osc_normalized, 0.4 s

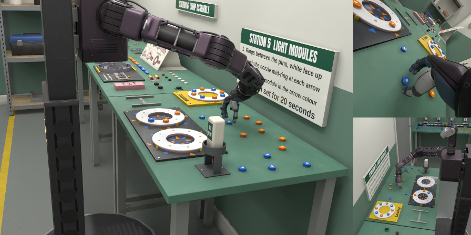R 510 -96 808, 0 0 -100, -17 99 0, 42, tips 12 12 105, 20 67 106, 5 67 105, -8 33 55, -18 33 50. Base. Camera -170 -1339 1303, 33 88 -34, 94 -34 4

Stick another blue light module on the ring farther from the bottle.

[-0.001, 0.001, -0.022, -0.005, 0.001, -0.003, -0.01, 0.000, 0.019, 0.000, 0.000, -0.019, 0.000, 0.000, -0.022, 0.001, 0.000, 0.000, 0.000, 0.000, 0.000, 0.000, 0.000, 0.000, 0.000]
